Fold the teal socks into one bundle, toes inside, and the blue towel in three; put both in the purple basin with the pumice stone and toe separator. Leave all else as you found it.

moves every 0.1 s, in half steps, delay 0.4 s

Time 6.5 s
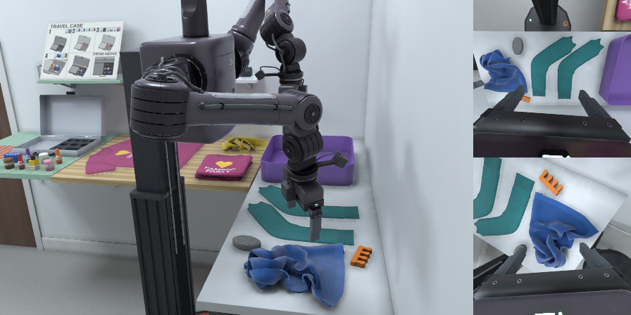C520 R534621477504597522536519409110e469535427 L536585555500600500530500595110e530477623

R497502482485490500500e519472508
R496500484487492500500e517480507
R498498487489494501500e517486507
R499498491494494500500e511488505
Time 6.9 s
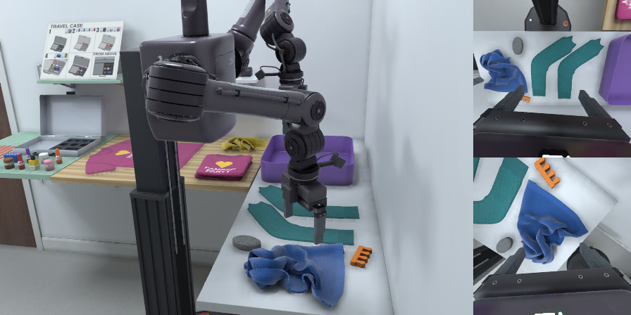C520 R533623473501600509546507412110e474529428 L536585555500600500530500595110e531477623

R497498495496496501500
hold
hold
hold
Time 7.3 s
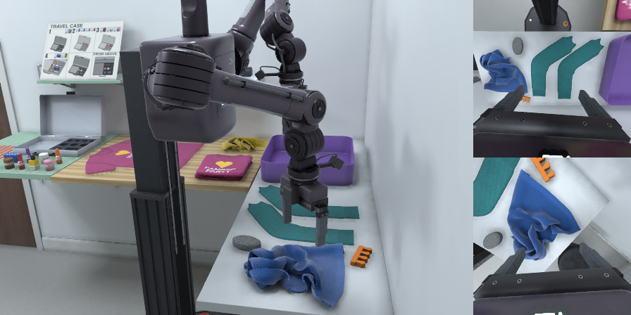C520 R533623469500600501551501414110e477525430 L536585555500600500530500595110e531477623

hold
hold
R498496506
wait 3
R497500501 B500500502
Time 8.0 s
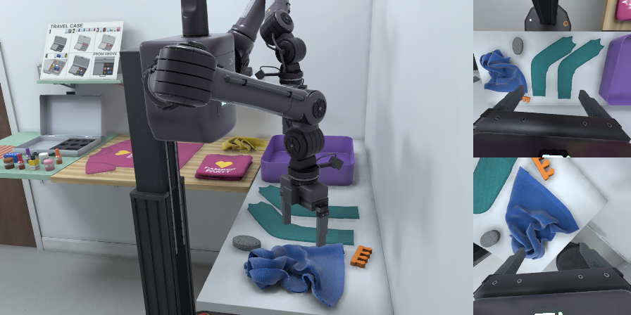C520 R533623469500600500552500414110e477525430 L536585555500600500530500595110e531477623

B498498509
B495496519
B493494531
B491493542
B488491552
B486489559
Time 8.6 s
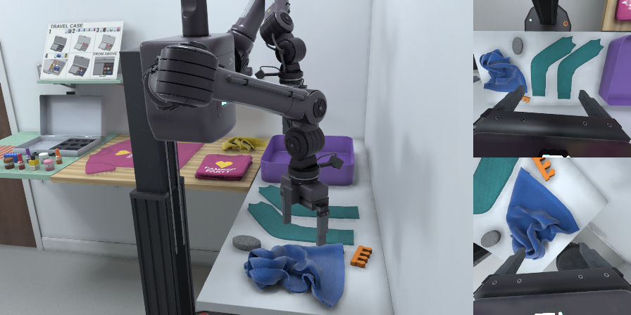C520 R534623470500600500553500415110e480525430 L535585556500600500528500596110e528477625

B485487566
B484486571
B484485575
B484485576
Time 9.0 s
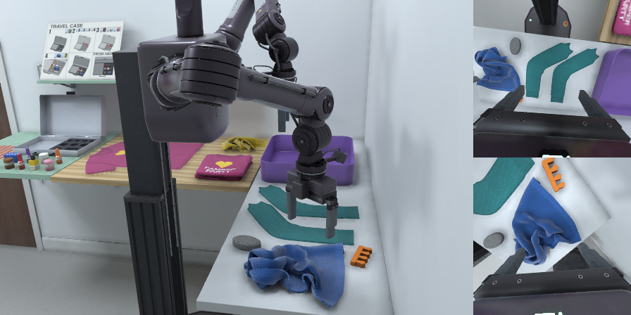C520 R540623479500600500564500424110e493525432 L530585564500600500515500599110e511477632

B484486576
B484486574
B484487570
B485488565
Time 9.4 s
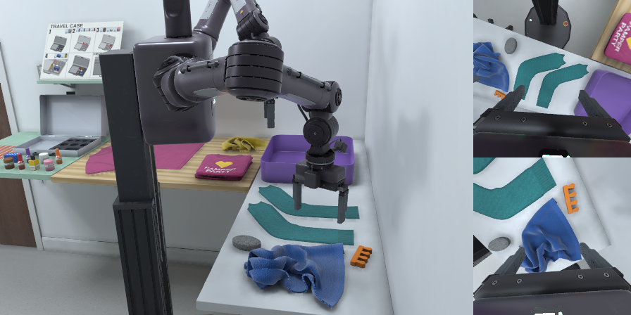C520 R547623495500600500580500440110e513525439 L518585576500600500492500600110e485477638

B487489558
B489490550
B491492540
B493495529
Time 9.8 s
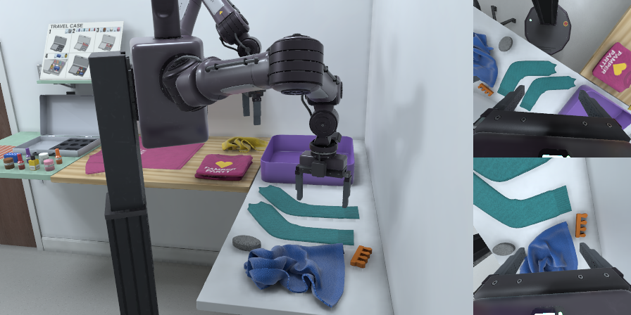C520 R551623512500600500591500459110e530525450 L505585585500600500470500596110e459477638

B496497518
B499499508
hold
hold
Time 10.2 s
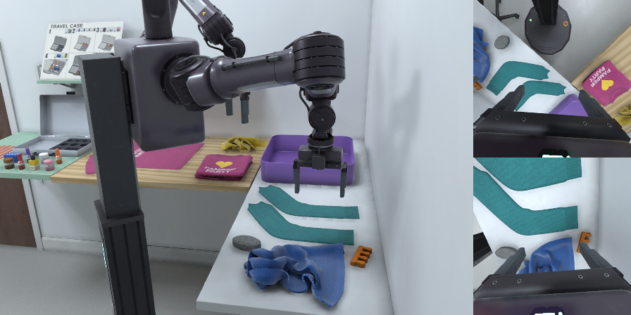C520 R551623523500600500596500473110e538525458 L495585588500600500457500590110e444477635

hold
hold
hold
hold
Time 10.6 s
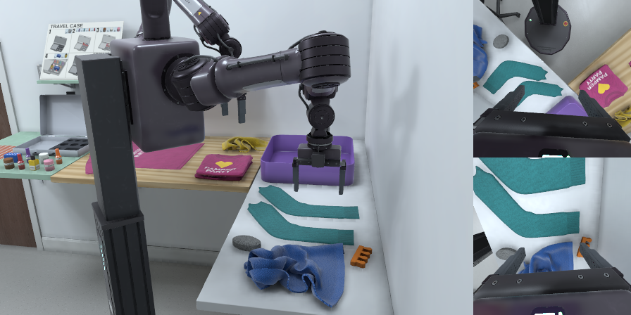C520 R552623526500600500597500475110e539525459 L494585589500600500455500589110e442477635

hold
R499500502500500500485 L500506500500490500485e517512512
R504502501500500500478 L503514499500476500478e531522520
R508506500 L507524498500456500500
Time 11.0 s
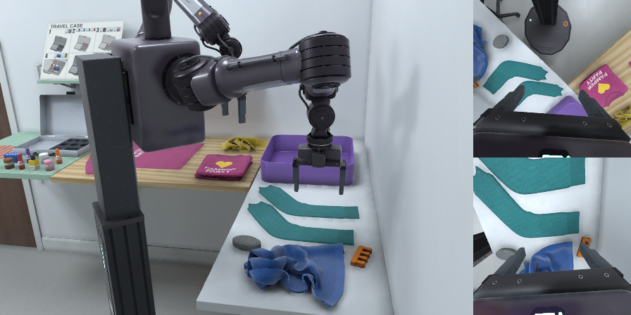C520 R551623525500600500597500475110e539525459 L494585589500600500455500589110e442477635

R512508502500500500471 L510534495500440500471
R514508502 L510540495501432498500
R514508502500500500479 L513542493501428498479
R512508502 L513542493500426500500
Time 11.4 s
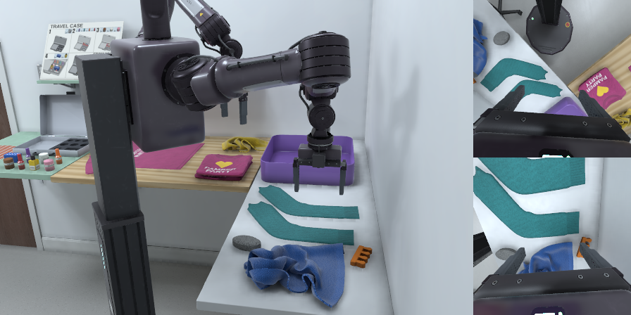C520 R552623525500600500597500475110e540525459 L495587589500600500443500583110e448480637

R514510502501498498493 L512542495500424500493e547528498
R514510502 L512542495501424498500e545528497
R514508502500500500493 L512542495501424498493e544532501
R514508502 L513542493499424497500e542536500
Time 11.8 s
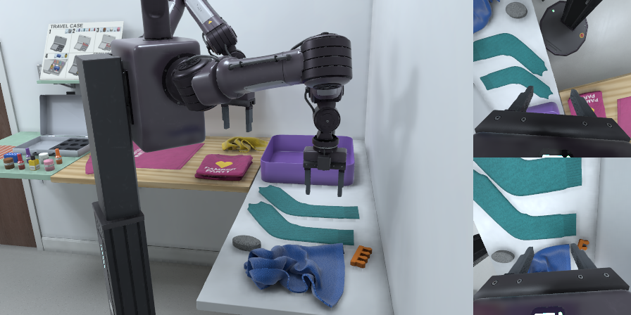C520 R556626526499600500597501475073e541526461 L498596587500600500410500543073e459486637

R514510502500500500493 L513542493498426499493
R514508502 L512542495500426500500
R514508502501500498493 L512542495500426500493
R514508502 L513542493501424498500
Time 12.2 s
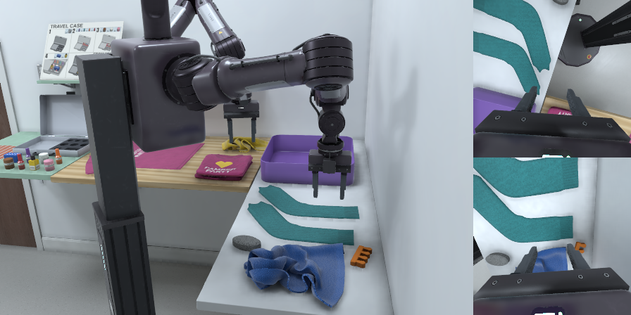C520 R560628526500600500597500476059e542527462 L501606586500600500401500485059e468493637

R514510502498498499493 L513542493501424498493
R514510502 L512542495501426498500e530540497
R514508502500500500497 L514542496500426500497e528540496
R514508502e506514508 L514540494500424500500e525546499
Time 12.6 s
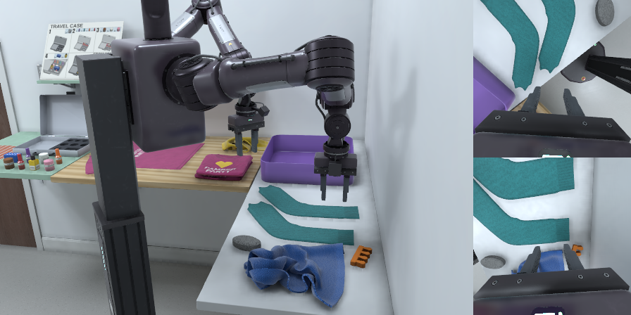C520 R563630527500600501597500476045e543528464 L505615585499600500425500434045e477502637

R514508502e506520506 L513542493501426498500e523548501
R514508502e506518508 L512540495501430498500e521546500
R511508504e507514511 L510536495500436500500e516540501
R508506502 L506526495500450500500
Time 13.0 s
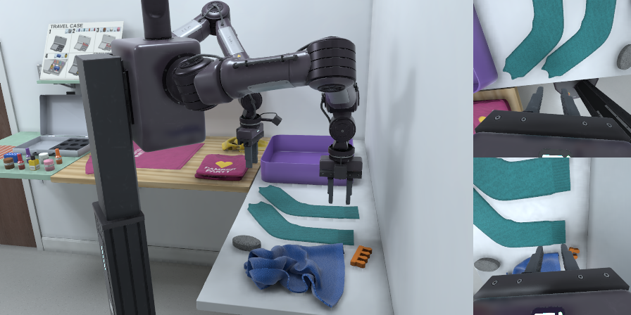C520 R567633527500600500597500476035e544529466 L508625583499600500473500404035e483512637

R504502501 L503516499501468498500
L500506500501486498500
L497502501500496500500
hold
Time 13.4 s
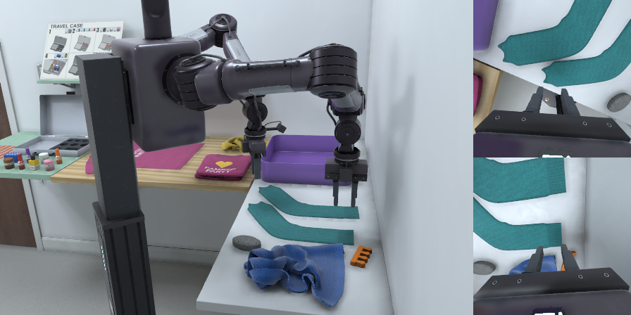C520 R571635527500600500597500476035e545532467 L511634582499600500524500403035e487521636

hold
hold
hold
L496496501
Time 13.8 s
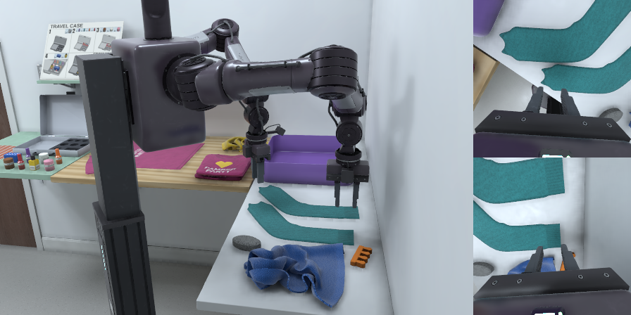C520 R571635527500600500597500476035e545532467 L512636582500600500534500406035e487522636

hold
R497498501
hold
R497498501500498500500
hold
R498508499 L497508501
R496524499 L496526499
R497550497 L496552499
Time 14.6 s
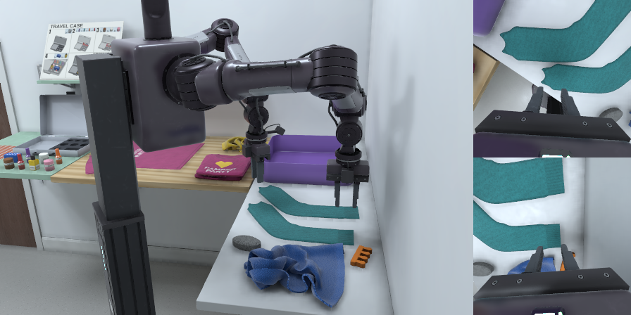C520 R571635527500600500597500476035e545532467 L512635582500600500534500406035e487522637

R497578497500502500500 L499580497
R495588496 L499588497
R497578497e505550516 L499578497499502497500e511566491
R497556497501500498500 L496556499
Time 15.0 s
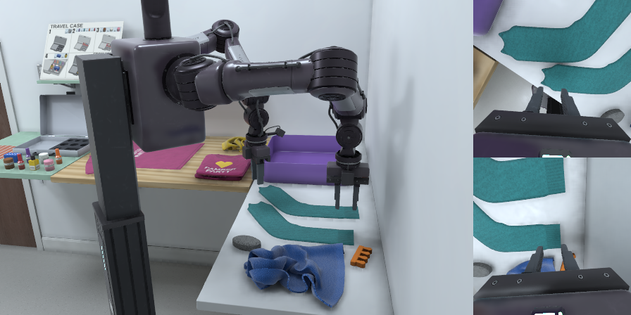C520 R571639527500600500597500477035e546535468 L511639582500600500534500406035e489527636

R496532499 L494532500e496544507
R496512501501500498488e503508509 L498514499500500500488e493534508
R492510500 L499508497
R492510500499500502490 L501508496500500500490
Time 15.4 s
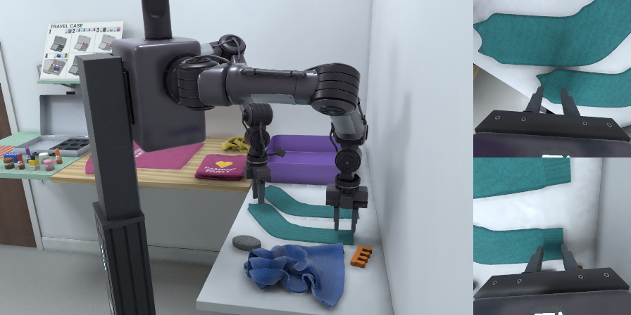C520 R571658526499600500597501476035e547544472 L512657581500600500533500406035e492540633

R487510500 L500508492
R485510502 L500508492502500501490
R483510501499500502490 L501508490501500503490
R481510500499500502490 L502508488499500502490
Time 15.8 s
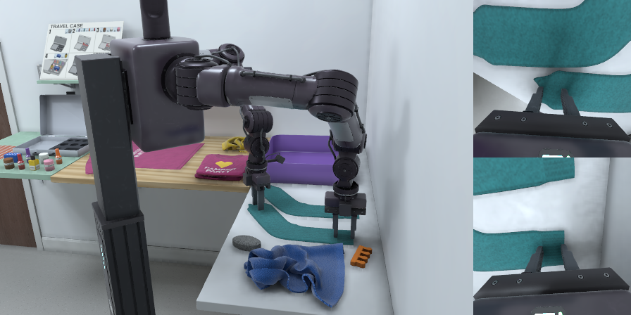C520 R571659526501600500597499476035e547545472 L512659580500600500533499406031e491543634

R481510500499500502490 L502510488500500500490
R484510499499500502490 L500510492500500500490
R490510497499500502492 L498508499502498501493
R492510498499500502493 L497510501500498500493
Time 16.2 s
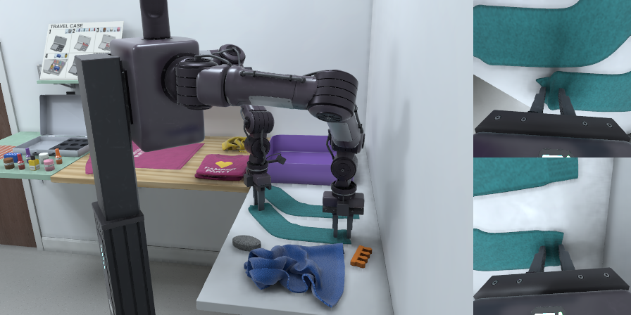C520 R569659527501600500597499476026e547545472 L512659579500600500533500406025e492544633

R493510496499500502492 L497510501500500500493
hold
R493510496499500502495 L495510503501500503495
hold
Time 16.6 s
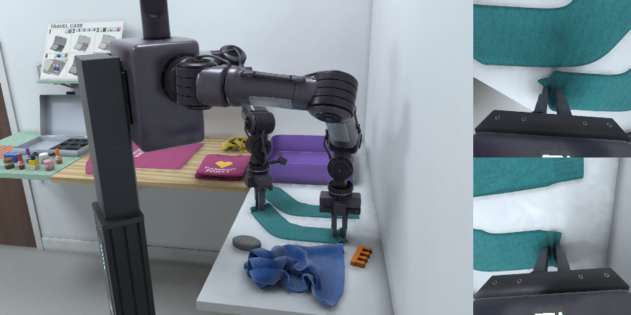C520 R567659528501600500597499476014e547545472 L513660577501600500533500406015e492544632

hold
hold
hold
hold
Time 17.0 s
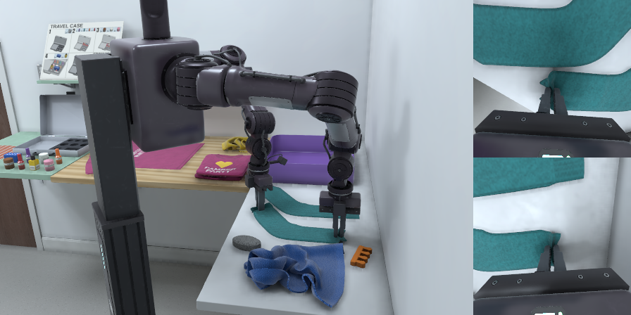C520 R567659528501600501597499476006e547545471 L513660577500600499533499406006e492544632

hold
hold
hold
hold
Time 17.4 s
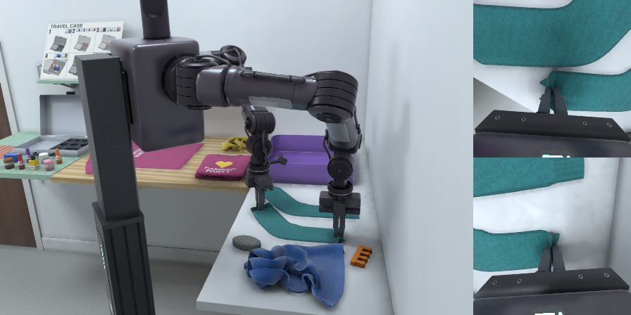C520 R567659528501600501597499476004e547545471 L513660577500600499533499406003e492544632

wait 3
R493500496 L495498503
R494484498 L494482505
R496452505 L496452507
R496422513498498499500 L496422511
R495406524 L494408521500498500500
R495402536500498500500e504458514 L490404532e470432535
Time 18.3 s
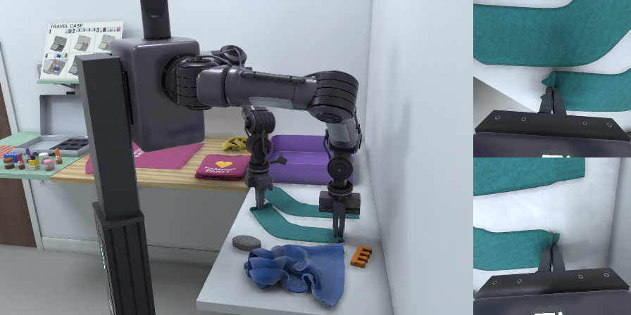C520 R567658527500600500597500476004e547545470 L513658577500600500533500406003e492544632

R496412553500496500500 L492414548500496500500
R498432566 L492432558500494500500
R504462575497496501500 L496462568
R512490577500496500500 L504490568500496500500
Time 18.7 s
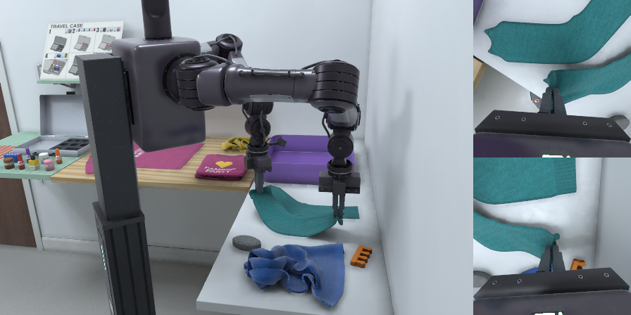C520 R567639532500600501597500477004e546537469 L512639581500600500534500406003e487530639

R521520569 L518522564
R530542558500498500500 L530544558
R535558550e510530576 L533560550502500501500
R535566544e502536576 L535566544
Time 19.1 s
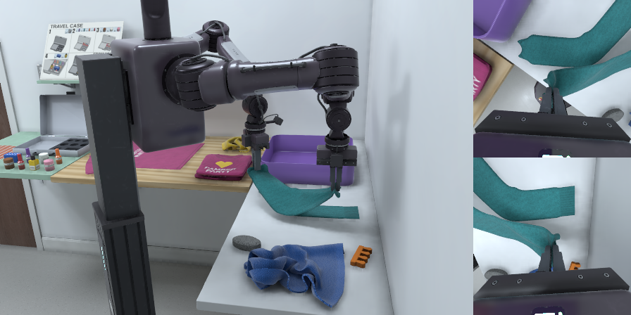C520 R569631550500600500598500480004e550533482 L513630597500600499538499407003e477524650

R529568536e496540566 L527568535
R520566525e494544553 L519564527
R511558518e491540541 L514558517
R507552511e491538535 L507552511
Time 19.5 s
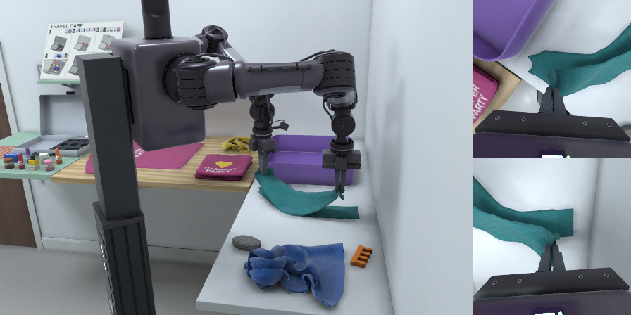C520 R576642560499600499598501481004e551539499 L520642607500600500537500407003e477530651

R505538506e492528527 L503540505
R501524503501500498519e494518519 L501524503501500498519
R503510499e496508513 L499508504499500496500e494520506
R505502497501500503540 L496500507500498494540e482518517
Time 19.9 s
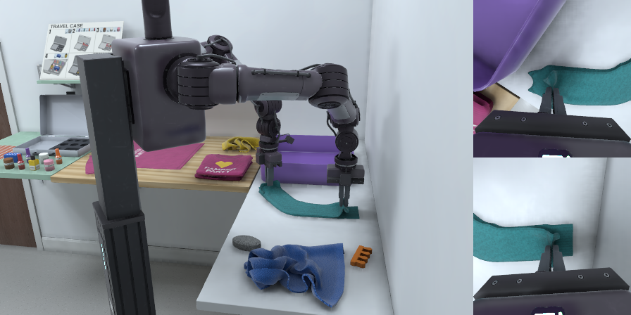C520 R579656565499600500598500481004e550548508 L523656612500600500537500407003e480538649

R511500497501500504500 L491500514500498485540e465516533
R516500495500500506500 L492498520500500479531e452520540
R518498495502500507500 L488496526501500477500e445512544
R518498495502500507500 L489496524501500477500
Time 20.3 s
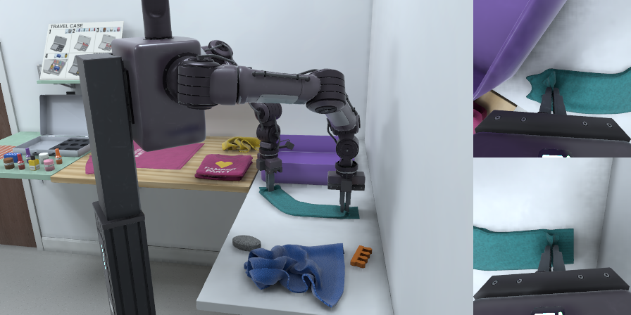C520 R581659565499600500598501481014e550549510 L523659613502600500538499407013e478542651

R512496495501500504500 L492496512502500486500
L497498503502500494500
R499500496
hold
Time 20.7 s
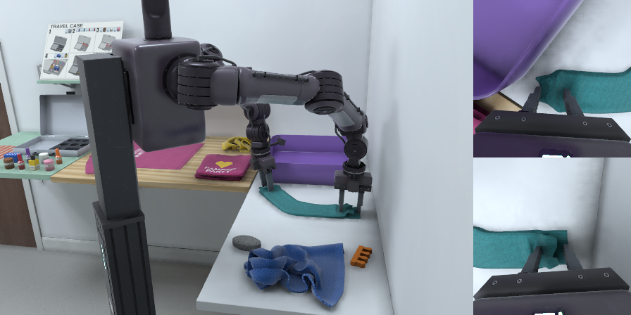C520 R585659565494600501598506481043e549551512 L521658618519598500537493407044e467544660

L499498497
hold
L499498497
L499498496
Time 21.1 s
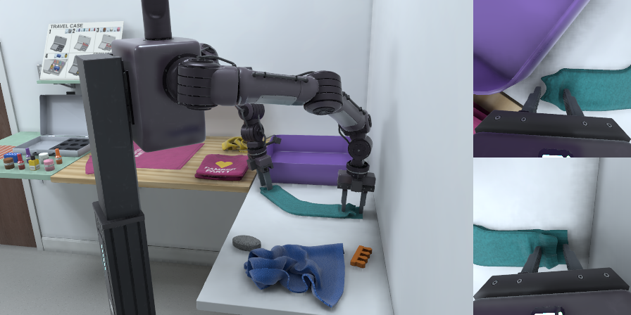C520 R586659564493600501598507481044e549551513 L521658619521598501537493407044e465544661

hold
hold
hold
R496506499 L498506499
R496514499500500500486 L498514499500500500485
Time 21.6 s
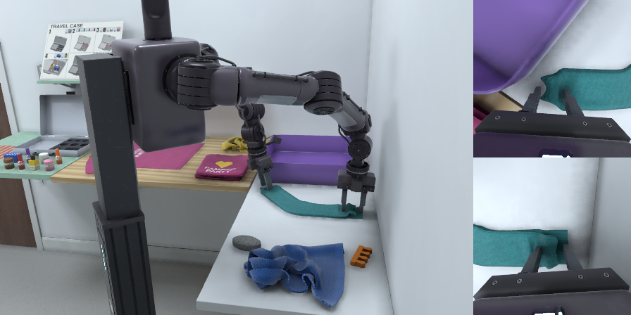C520 R586659564493600501598507481044e549551513 L521658618521598501537493407044e466544661

R494512498 L499510497
R492512498499500502471 L502508494500500500470
R488512498 L503508490
R484512499501500503490 L504508487497500501460
R484512499501500503493 L500508492499500502490
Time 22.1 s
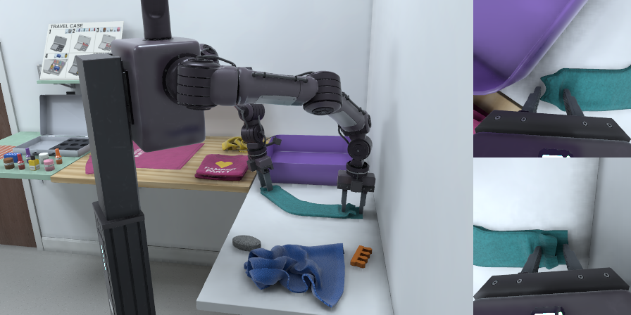C520 R586659564494600501598506481043e549552513 L521659618522598501537493407044e466544660

R482512499499500502493 L499508491502500501493
R481512500 L499510491502500501495
R481512500 L499510489
hold
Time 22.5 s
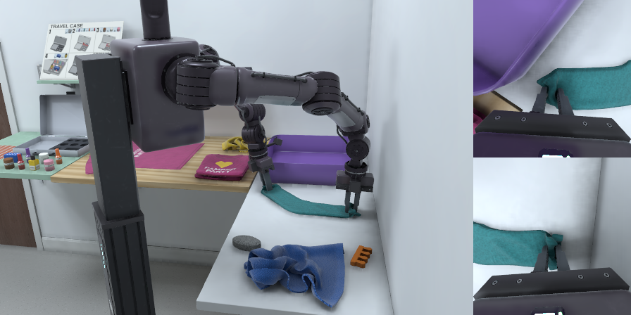C520 R584659565494600502598506481008e549551512 L523659616522598500537492407007e467545659

hold
hold
hold
hold
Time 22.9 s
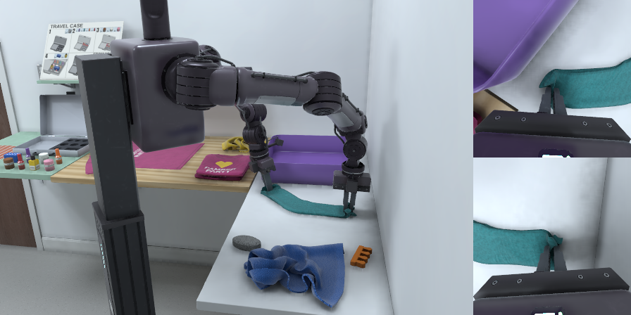C520 R582659565494600502598506480007e549551512 L523659614522598501537492407004e469545659

L496500499499500502512
L496492501499500502530
L497490501
R490512497 L497490501501500503538
L497494503499500504500
L498498506499500504500
L498500506499500504500
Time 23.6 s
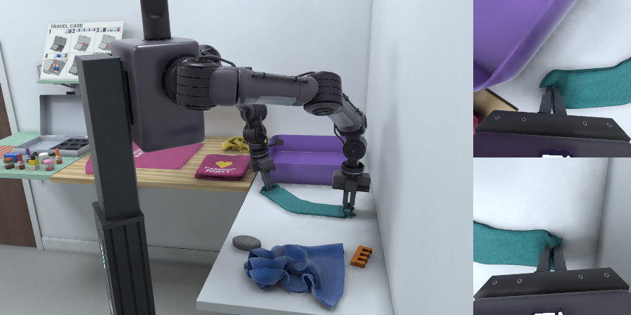C520 R582659565494600501598506480007e549551512 L523658614521598500537492407017e468545659

L497498503498500506500
L497498501
hold
hold
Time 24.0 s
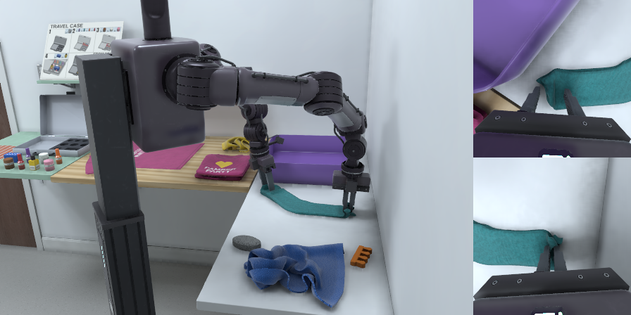C520 R582659565494600501598506480007e549551511 L522657615518598500537493407048e468544659

hold
hold
L500500500
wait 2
L501502498498500506500
L502504494494500513500
L503504490493502517500
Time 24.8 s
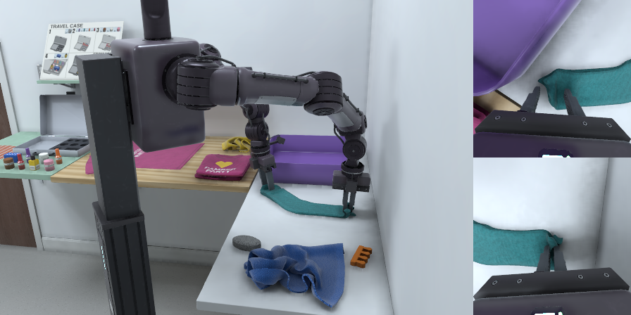C520 R582659565494600501598506480007e549551511 L522657616516599499537493407048e468544659

L503504490493502517500
L500512492495500511500
L500518494498500506484
L499512496
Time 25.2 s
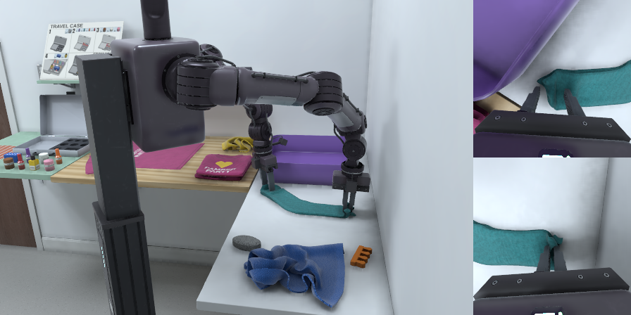C520 R582659565494600501598506480007e549551511 L523658615509600496537493408048e471545657

L501510496500500500468
L502510492
L503510490498500499460
L499510496
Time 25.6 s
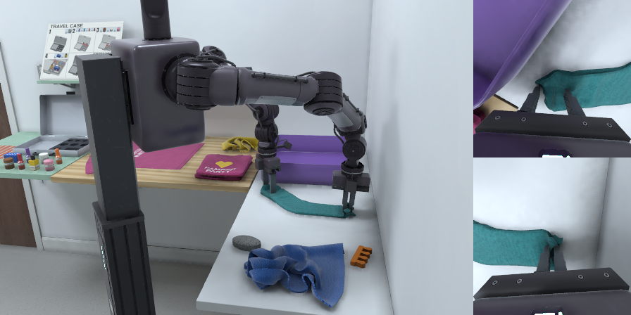C520 R582659565494600502598506480007e549551512 L523659614502600494538494408048e474546654

L497512497
L497512495
L499512491
hold
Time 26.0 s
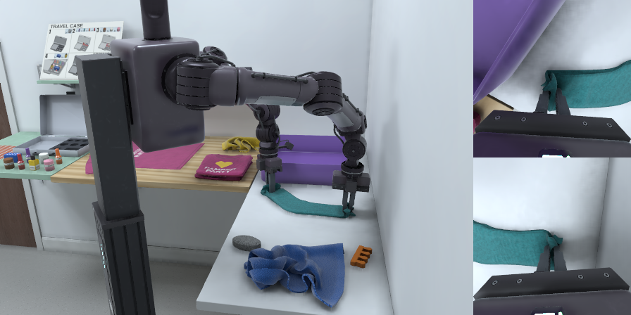C520 R582659565494600502598506480007e549551512 L525659612503600492538492408005e474546654

hold
hold
L498496493
L502474486500496500500e505486497
